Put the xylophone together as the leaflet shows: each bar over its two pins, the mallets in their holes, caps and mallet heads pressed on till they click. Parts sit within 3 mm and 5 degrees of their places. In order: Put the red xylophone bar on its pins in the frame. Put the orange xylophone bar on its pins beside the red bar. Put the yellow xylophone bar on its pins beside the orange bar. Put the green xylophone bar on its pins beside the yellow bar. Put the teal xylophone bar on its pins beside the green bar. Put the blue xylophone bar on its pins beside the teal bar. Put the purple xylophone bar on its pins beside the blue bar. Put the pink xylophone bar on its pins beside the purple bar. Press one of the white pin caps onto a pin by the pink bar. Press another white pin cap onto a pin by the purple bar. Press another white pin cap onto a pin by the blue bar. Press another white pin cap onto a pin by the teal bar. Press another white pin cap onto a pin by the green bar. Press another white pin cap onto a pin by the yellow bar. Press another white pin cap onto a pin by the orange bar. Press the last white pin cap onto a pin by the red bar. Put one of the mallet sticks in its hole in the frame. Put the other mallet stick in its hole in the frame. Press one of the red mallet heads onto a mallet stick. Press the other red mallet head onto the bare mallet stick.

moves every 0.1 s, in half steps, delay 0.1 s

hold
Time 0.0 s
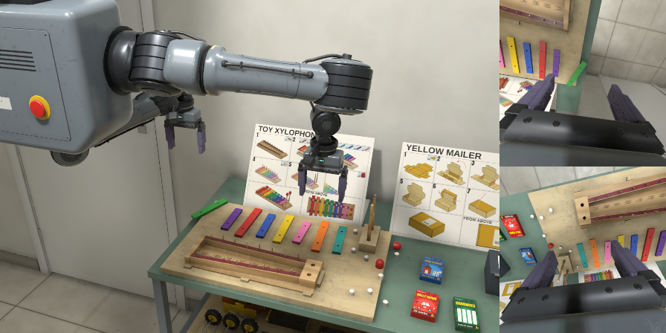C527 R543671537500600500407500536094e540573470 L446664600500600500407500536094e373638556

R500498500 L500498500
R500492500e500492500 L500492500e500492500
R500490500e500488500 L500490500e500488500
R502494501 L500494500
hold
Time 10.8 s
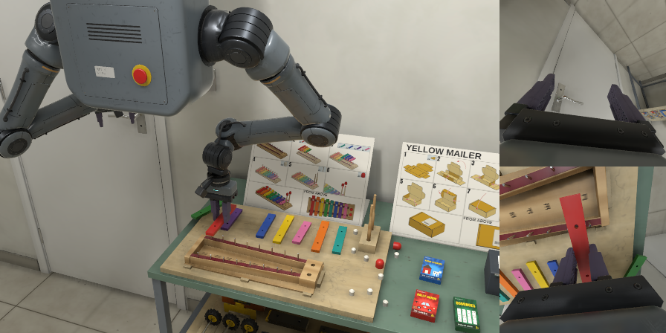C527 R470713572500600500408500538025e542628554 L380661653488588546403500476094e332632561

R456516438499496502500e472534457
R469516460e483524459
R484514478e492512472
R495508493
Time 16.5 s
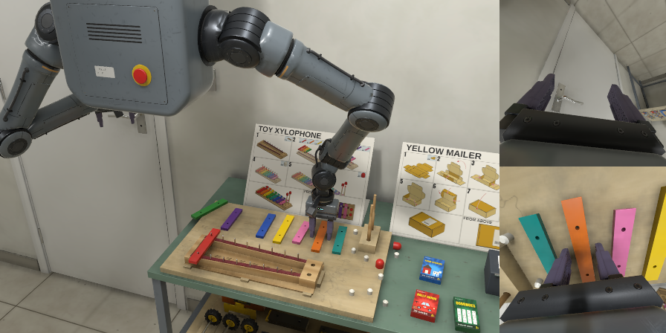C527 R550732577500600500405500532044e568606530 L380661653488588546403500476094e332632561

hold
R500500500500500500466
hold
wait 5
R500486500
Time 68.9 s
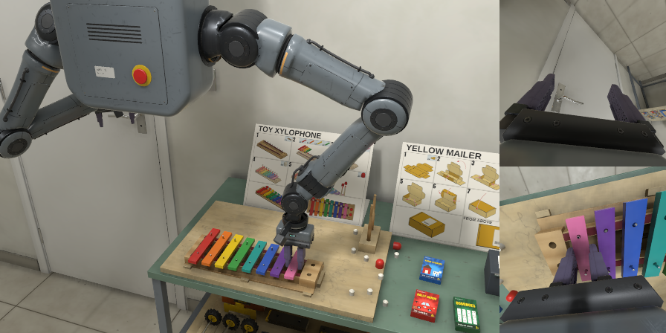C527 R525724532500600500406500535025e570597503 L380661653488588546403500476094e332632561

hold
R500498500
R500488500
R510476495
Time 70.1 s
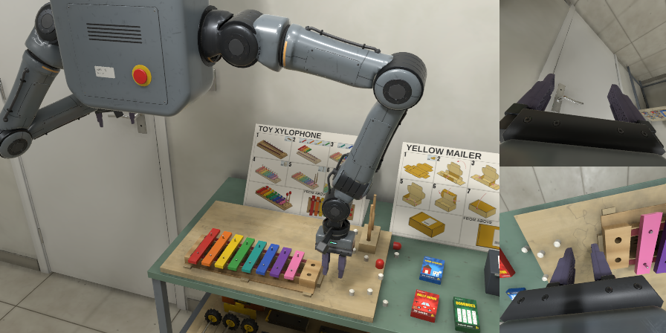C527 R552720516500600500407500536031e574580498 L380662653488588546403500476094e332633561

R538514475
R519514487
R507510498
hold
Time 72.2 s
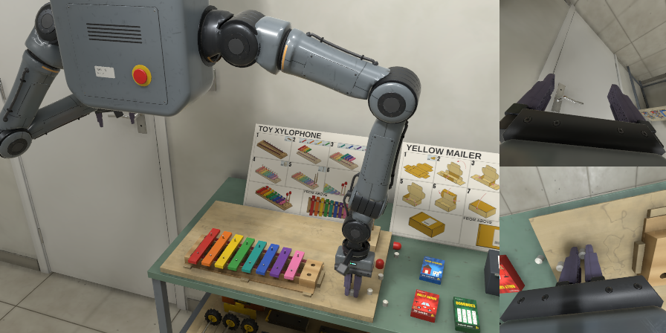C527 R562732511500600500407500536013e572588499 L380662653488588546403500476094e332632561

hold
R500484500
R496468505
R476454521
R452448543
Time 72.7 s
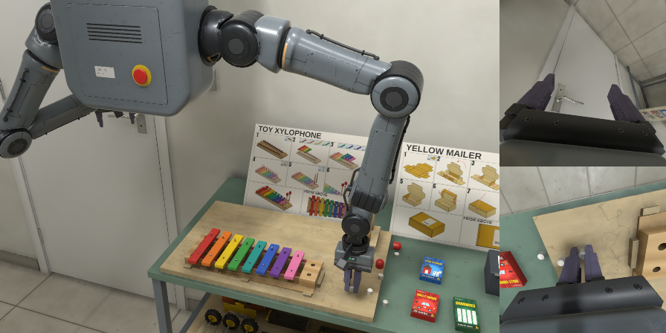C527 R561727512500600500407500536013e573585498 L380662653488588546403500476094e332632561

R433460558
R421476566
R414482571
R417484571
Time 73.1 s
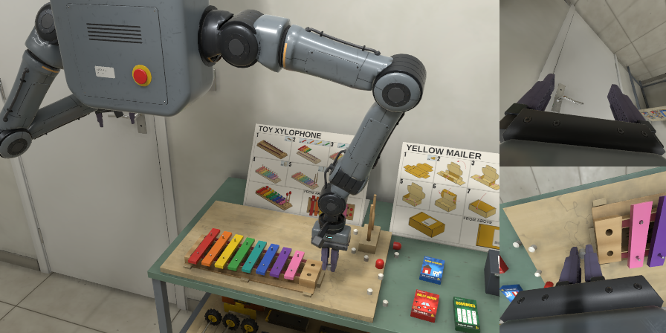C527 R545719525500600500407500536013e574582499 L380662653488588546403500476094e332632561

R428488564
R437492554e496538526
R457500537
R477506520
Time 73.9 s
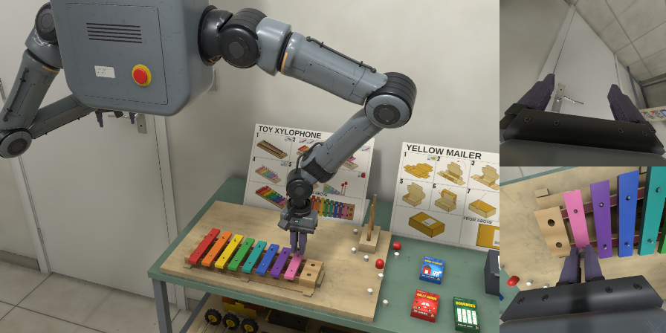C527 R528717539500600500407500536013e572593505 L380662653488588546403500476094e332632561

hold
R500502500
R500504500
R499508502
R500510500
R500514500
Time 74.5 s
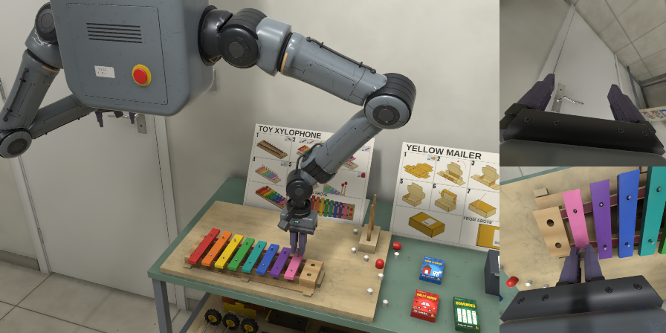C527 R528718539500600500407500536013e572594505 L380662653488588546403500476094e332632561

R501516498
R500514500
R500514500
hold
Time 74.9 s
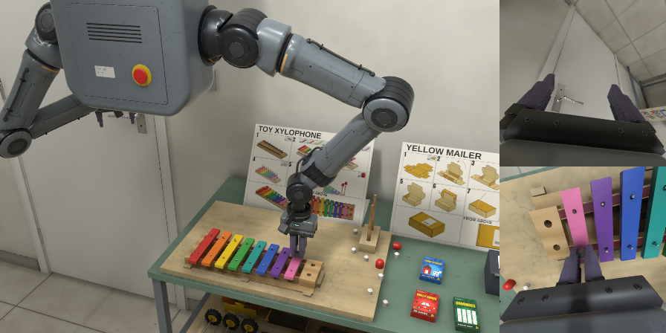C527 R528721540500600500407500536013e571596505 L380661653488588546403500476094e332632561

hold
R500504500
R500494500
R500492500
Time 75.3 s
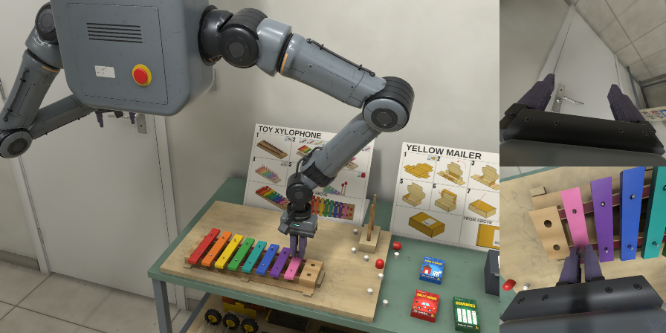C527 R528721540500600500407500536013e571596505 L380662653488588546403500476094e332632561

R500494500
hold
hold
R500502500
R500504500500500500510
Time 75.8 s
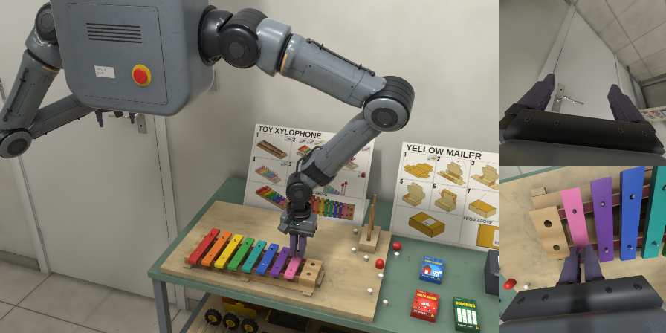C527 R528720539500600500407500536013e571595505 L380661653488588546403500476094e332632561

R500502500500500500509
hold
hold
hold
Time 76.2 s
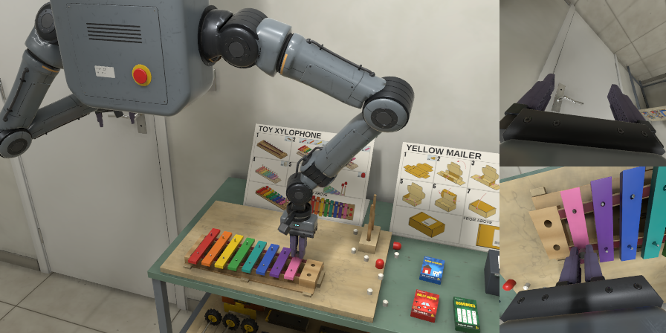C527 R528721539500600500407500536021e571596505 L380661653488588546403500476094e332632561

hold
R500498500
R500486500
R504468501500500500508
R524448503
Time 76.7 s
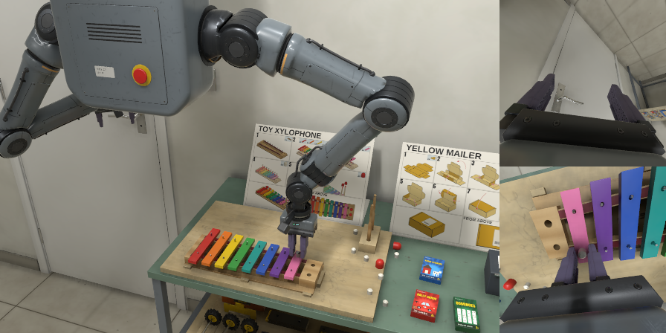C527 R528720539500600500407500536022e571595505 L380662653488588546403500476094e332632561

R549442505
R579470510
R597506513
R606524513
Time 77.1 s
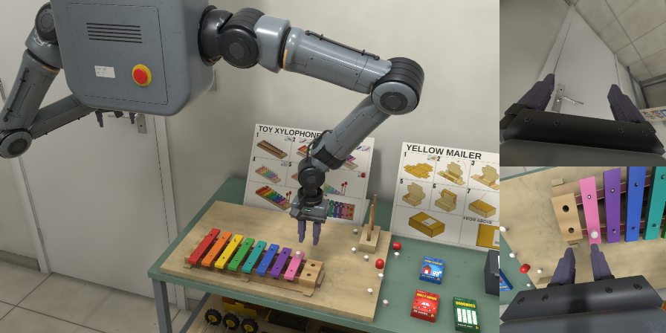C527 R538710541500600500407500536030e574584503 L380662653489588546403500476094e332632561

R607528514
R607530514
R603530513
R591530511
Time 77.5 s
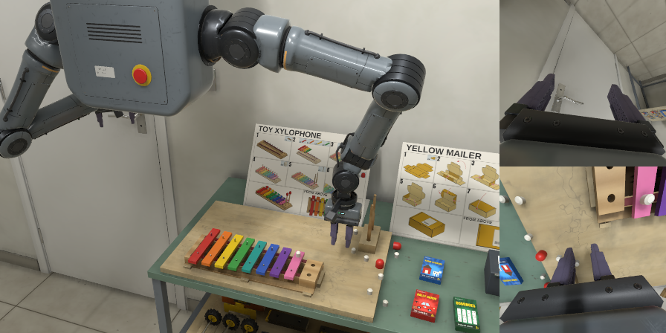C527 R562716544500600500407500536030e575584504 L380662653488588546403500476094e332632561

R576528511
R547526507
R521522503
R507512501
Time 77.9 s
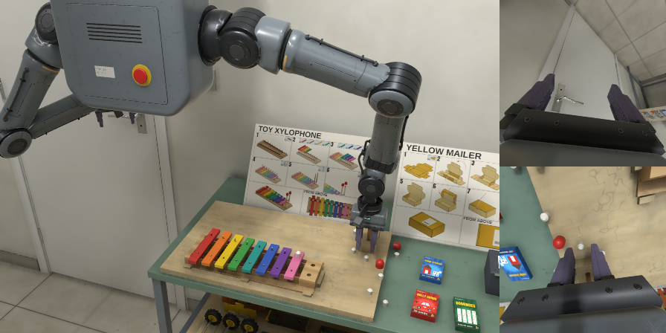C527 R578722547500600500407500536030e574589507 L380662653488588546403500476094e332632561

hold
hold
hold
R500518500
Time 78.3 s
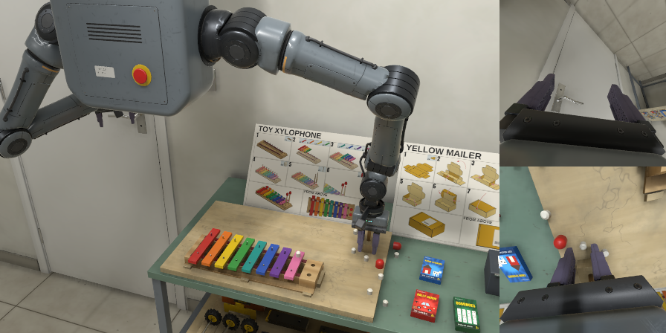C527 R579724547500600500407500536030e574590508 L380662653488588546403500476094e332632561

R502536501
R499538502
R500530500e495520517
R501518498e498510511
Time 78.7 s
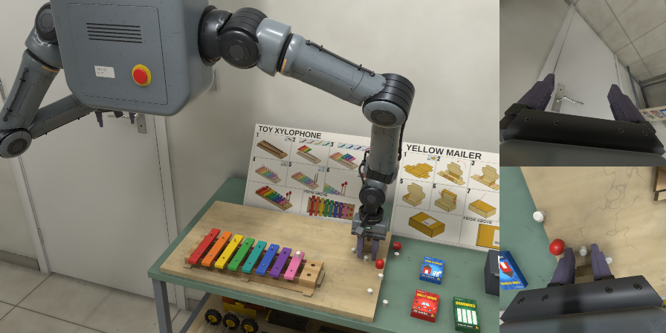C527 R579730547500600500407500536030e572595510 L380661653488588546403500476094e332632561

hold
R500500500
R500500500500500500470
hold
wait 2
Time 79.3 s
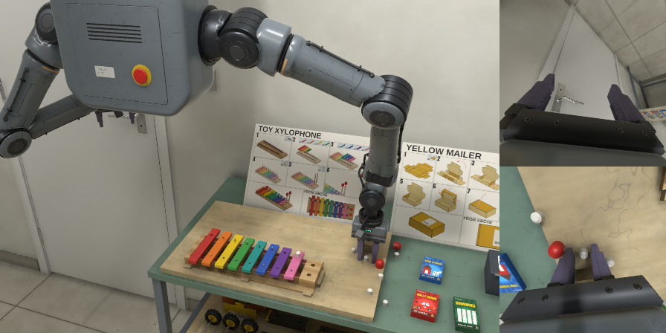C527 R580732547500600500407500536030e572596511 L380662653488588546403500476094e332632561

hold
hold
hold
hold
R499486502
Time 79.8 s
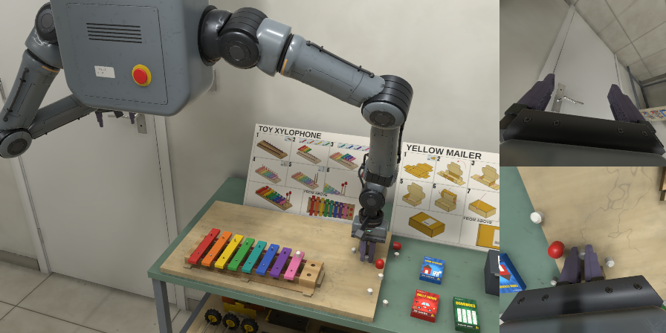C527 R580732547500600500407500536013e572596511 L380662653488588546403500476094e332632561

R493472499
R467464498
R436464497
R413470496
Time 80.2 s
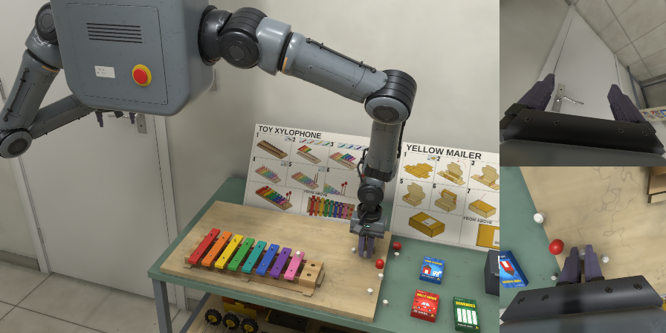C527 R574726547500600500407500536013e574590508 L380662653489588546403500476094e332632561

R403474495
R402476497
R400478495
R400478495
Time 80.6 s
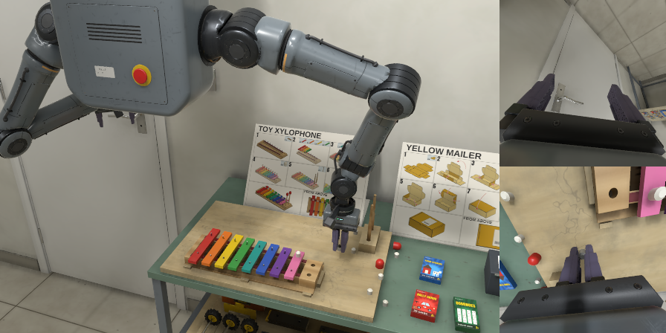C527 R556720546500600500407500536013e574589506 L380662653488588546403500476094e332632561

R400478495
R400478495
R403482495
R416494496
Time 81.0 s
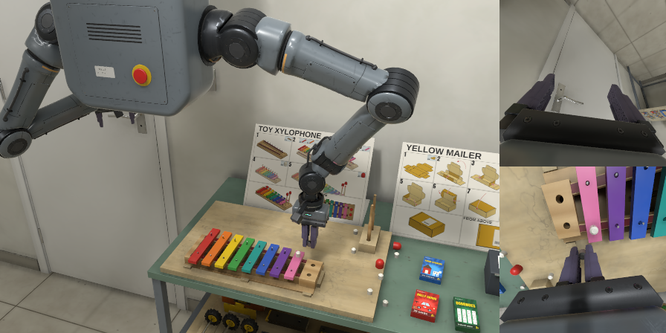C527 R534715544500600500407500536013e573591505 L380662653488588546403500476094e332632561

R433506497e488536514
R460516500e491528513
R486518501
R497512497
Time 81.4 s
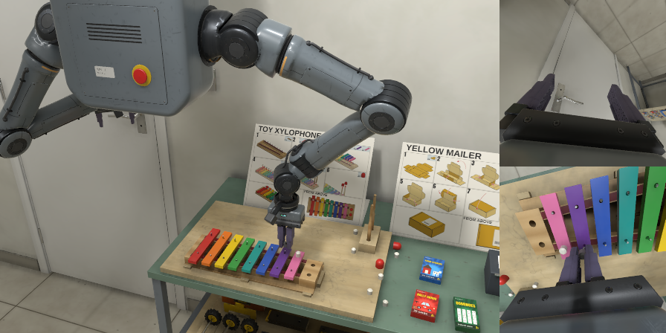C527 R519716544500600500407500536013e570598507 L380661653488588546403500476094e332632561

hold
hold
hold
R500502503
R500504503
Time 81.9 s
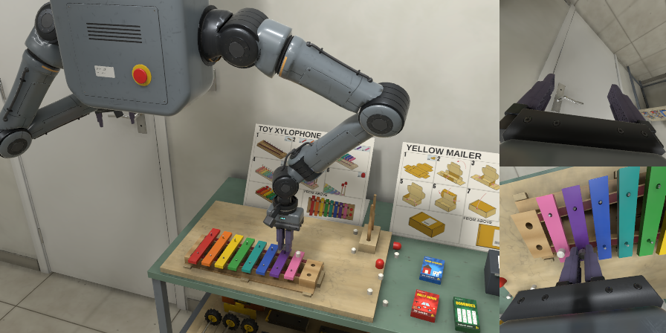C527 R519718543500600500407500536013e570599507 L380662653488588546403500476094e332632561

R500508503
R500512500
R500514500
R500514500
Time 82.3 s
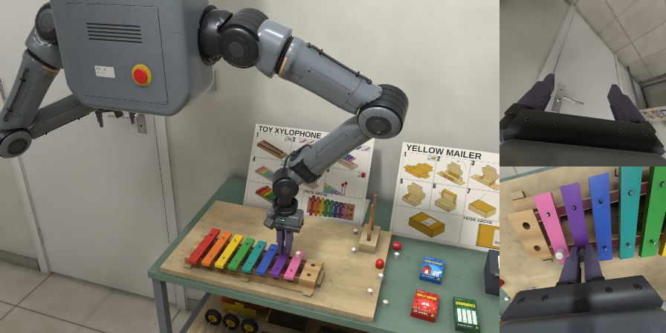C527 R519720544500600500407500536013e569601508 L380662653488588546403500476094e332632561

R500514500
R500514500
hold
hold
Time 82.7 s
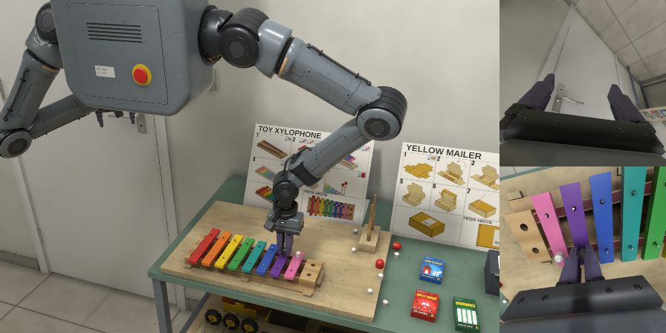C527 R519721543500600500407500536013e569602508 L380662653488588546403500476094e332632561

R500500500
R500492500
R500490500
hold
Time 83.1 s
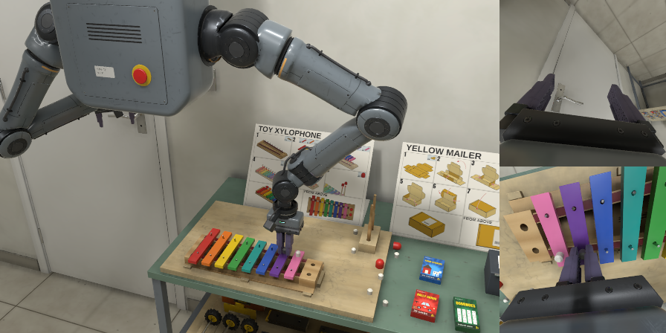C527 R519721543500600500407500536013e569602508 L380662653488588546403500476094e332632561

hold
hold
hold
R502502501
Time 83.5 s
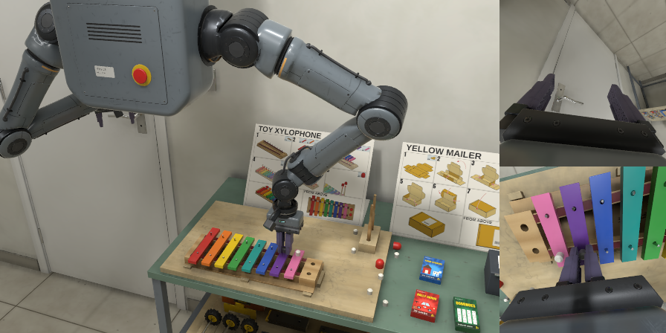C527 R519720543500600500407500536013e569601508 L380661653488588546403500476094e332632561

R502504501500500500510
R500502500
hold
hold
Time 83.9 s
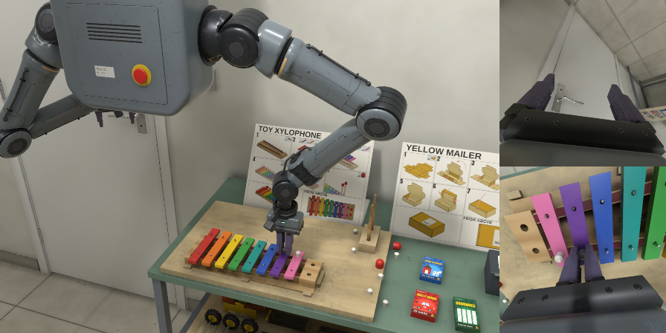C527 R519721544500600500407500536020e569602508 L380661653488588546403500476094e332632561

hold
hold
R500498500
R500484500
R504468498500500500507
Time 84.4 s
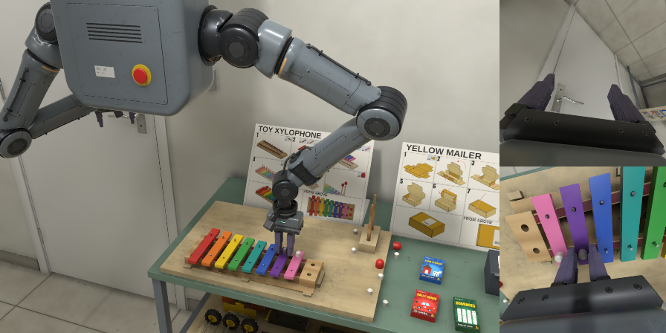C527 R519719544500600500407500536023e569601508 L380662653488588546403500476094e332632561

R522448487
R541440475
R567464460
R584500449
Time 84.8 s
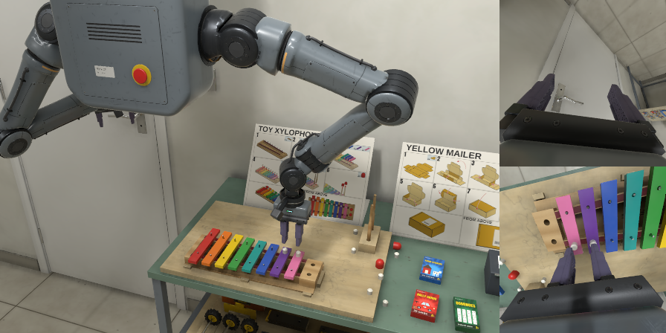C527 R525709540500600500407500536030e572591504 L380662653489588546403500476094e332632561

R593518443
R594522444
R594524444
R593524443
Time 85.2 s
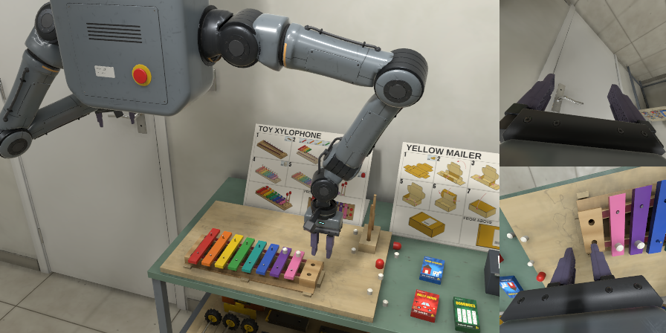C527 R546713528500600500407500536030e574579499 L380662653489588546403500476094e332632560

R591524444
R591524444
R580526451
R564526460
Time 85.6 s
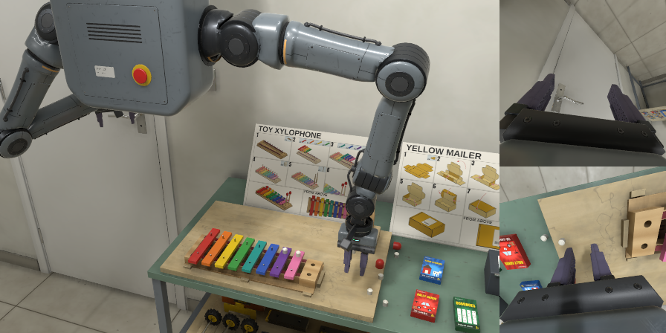C527 R569720515500600500407500536030e574576497 L380662653488588546403500476094e332632561

R541524475
R522520487
R508512497
hold
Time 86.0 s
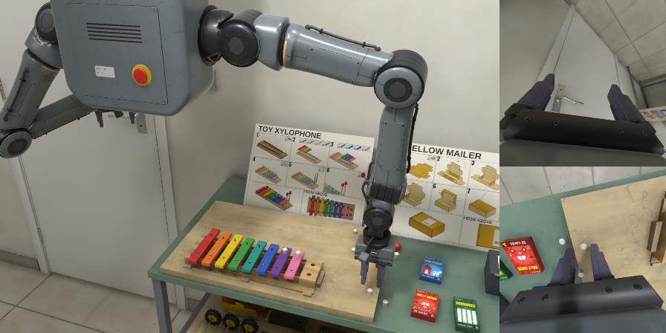C527 R575724511500600500407500536030e574579498 L380662653488588546403500476094e332632561

hold
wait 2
R499516502
R497532503
R497538503
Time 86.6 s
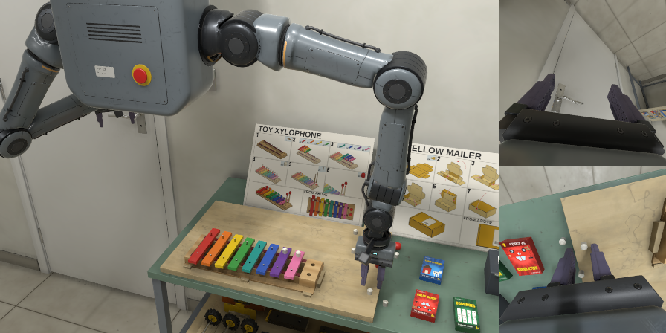C527 R575725511500600500407500536030e574581498 L380662653488588546403500476094e332632561

R499532502
R500518500
hold
hold
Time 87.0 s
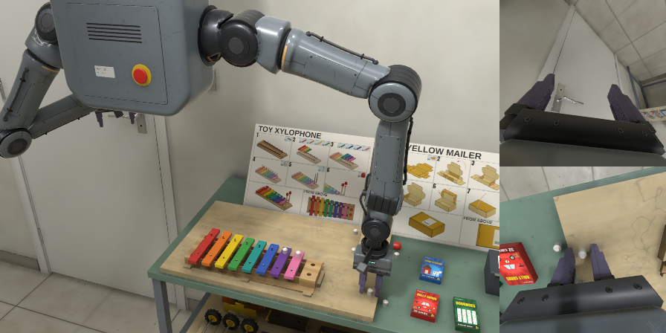C527 R574732512500600500407500536030e572587499 L380661653488588546403500476094e332632561

R500500500500500500470
R500500500
hold
hold
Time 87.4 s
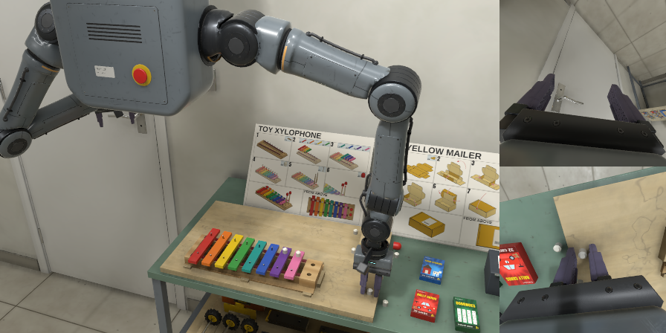C527 R574732512500600500407500536013e572587499 L380662653488588546403500476094e332632561

hold
hold
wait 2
R500484500
R497466500
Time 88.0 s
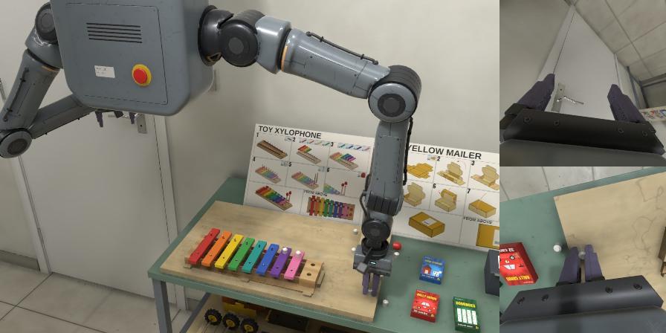C527 R574731512500600500407500536013e572587499 L380662653488588546403500476094e332632561

R485444508
R466432521
R441444537
R418468548
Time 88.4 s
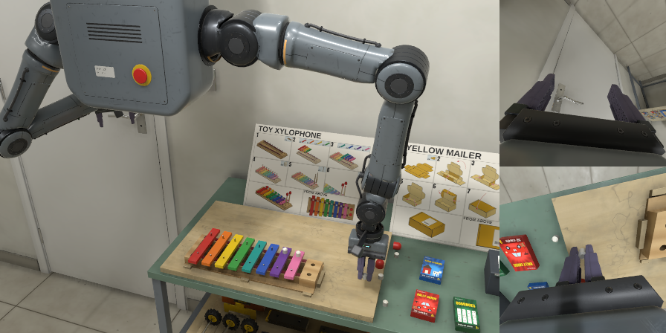C527 R569719515500600500407500536013e574577497 L380662653488588546403500476094e332632561

R406484553
R404490555
R404492555
R404492555e497542519
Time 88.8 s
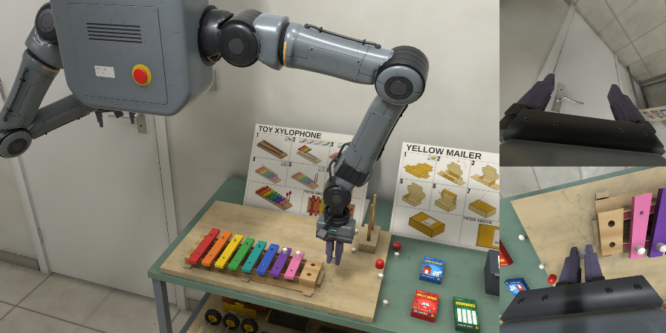C527 R548715526500600500407500536013e574577498 L380662653488588546403500476094e332632561

R406492556
R406492556
R404494552
R409496553
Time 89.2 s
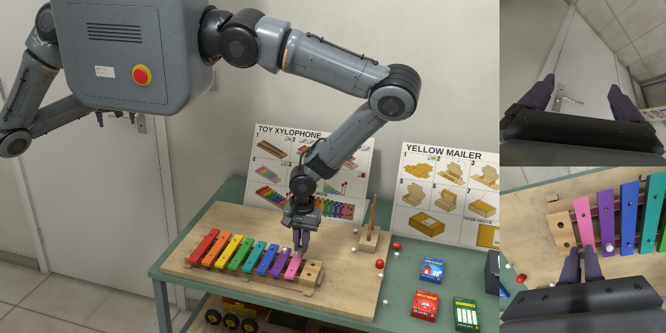C527 R527713538500600500407500536013e573588502 L380662653488588546403500476094e332632561

R421504548
R435516538
R460522521
R485522508
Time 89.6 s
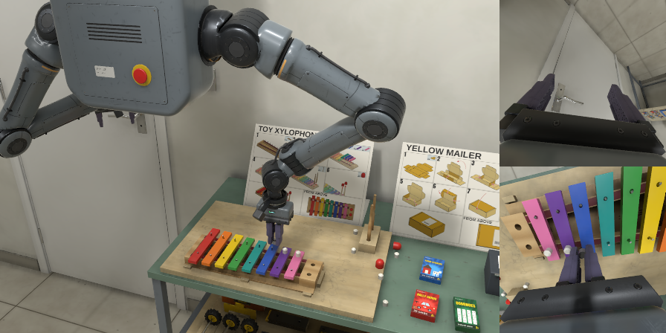C527 R510716547500600500407500536013e567605510 L379661653488588546403499476094e332632561

R497514500
hold
hold
hold
R500500503
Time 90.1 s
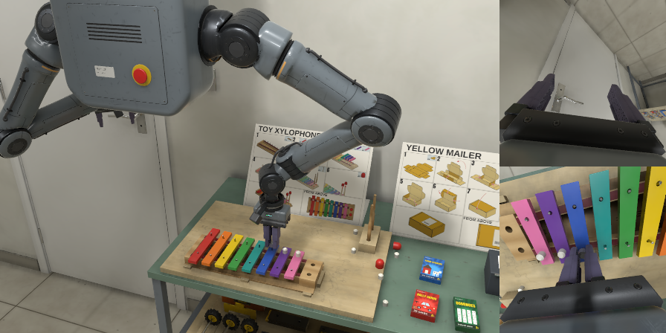C527 R510718547500600500407500536013e567606510 L380662653488588546403500476094e332632561

R499504504e502502510
R499508504
R500510503
R501512498
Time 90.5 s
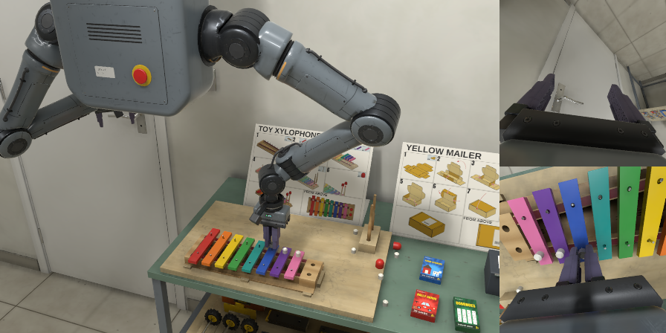C527 R510719548500600500407500536013e567607512 L380662653488588546403500476094e332632561

R501516498
R500516500
R500512500
hold
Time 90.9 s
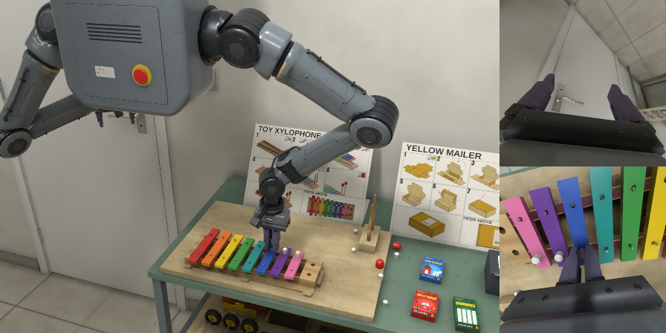C527 R510721548500600500407500536013e566608512 L380661653488588546403500476094e332632561

hold
R500502500
R500494500
R500492500
hold
